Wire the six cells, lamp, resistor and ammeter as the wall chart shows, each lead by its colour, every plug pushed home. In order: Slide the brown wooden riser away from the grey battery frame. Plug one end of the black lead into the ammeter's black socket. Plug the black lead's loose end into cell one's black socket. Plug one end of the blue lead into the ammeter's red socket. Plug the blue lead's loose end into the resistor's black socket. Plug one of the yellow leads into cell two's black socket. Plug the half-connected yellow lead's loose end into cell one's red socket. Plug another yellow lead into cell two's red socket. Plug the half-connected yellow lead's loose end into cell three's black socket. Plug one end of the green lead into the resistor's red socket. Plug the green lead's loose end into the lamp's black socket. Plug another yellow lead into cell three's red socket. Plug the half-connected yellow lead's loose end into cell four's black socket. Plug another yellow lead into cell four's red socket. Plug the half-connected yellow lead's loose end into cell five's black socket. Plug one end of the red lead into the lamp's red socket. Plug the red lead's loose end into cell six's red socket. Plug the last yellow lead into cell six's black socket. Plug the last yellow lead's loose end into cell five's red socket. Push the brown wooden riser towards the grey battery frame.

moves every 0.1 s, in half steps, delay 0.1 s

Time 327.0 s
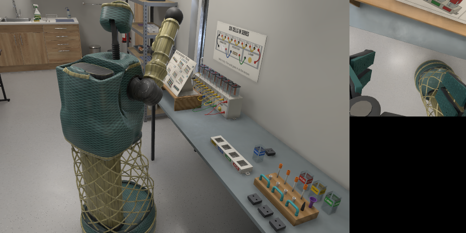C528 R470689774500600500537500407112e504555686

hold
hold
R500498500
hold
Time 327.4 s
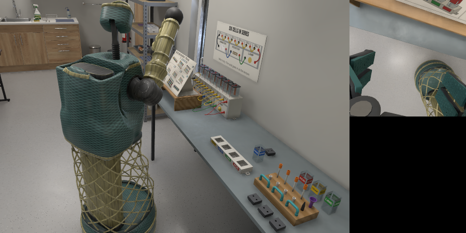C528 R470689774500600500537500407112e504555686

done
